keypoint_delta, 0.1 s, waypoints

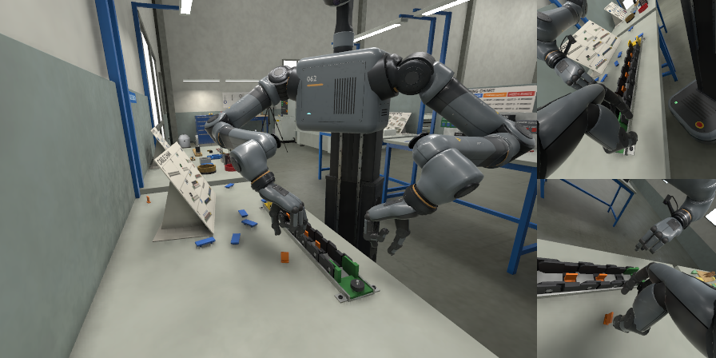R 43 322 628, 0 100 -1, 92 0 -40, 26, tips 17 17 124, 26 75 126, 6 44 75, -13 40 66. L 256 323 548, -4 100 2, 77 4 -64, 12, tips 17 -26 123, 25 -66 125, 6 -44 75, -13 -40 67. Base. Camera 410, -1 27 96, 100 3 0

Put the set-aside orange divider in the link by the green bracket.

R488518492500499502501500505t500500500i501500500m500500500r500500500 L500500501505500496498500502t500500500i500500500m500500500r500501499 B500500500
